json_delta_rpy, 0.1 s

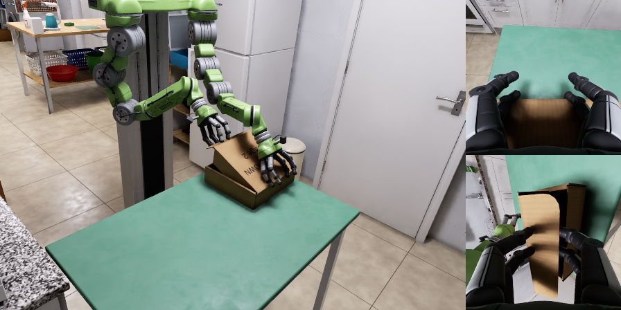R 487 -70 151, 77 2 -64, -64 1 -77, 34, tips 18 -24 147, 18 27 147, -18 27 147, -18 -23 145. L 752 -10 87, 68 1 -73, 2 -100 1, 79, tips 19 48 147, 18 -48 147, -18 -48 147, -18 47 147. Base. Camera 1304 -947 747, -57 67 -48, 73 68 7

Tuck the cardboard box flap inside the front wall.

{"right": {"grip": 0.17, "middle": {"middle_x": 0.0, "middle_y": -1.2, "middle_z": -1.0}}}
